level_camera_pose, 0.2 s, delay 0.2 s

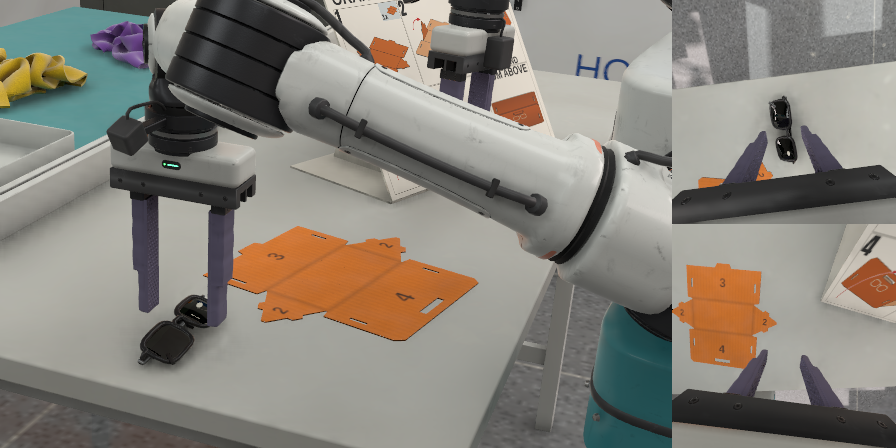R 171 411 1234, -4 100 -7, 56 8 82, 60. L -123 477 949, 0 100 0, -95 0 32, 62. Base. Camera 515, 2 37 93, 100 -6 0
R543603559496600493556508582060 L469619487500600500405500532062 B500500500

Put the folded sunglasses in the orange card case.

L469625487
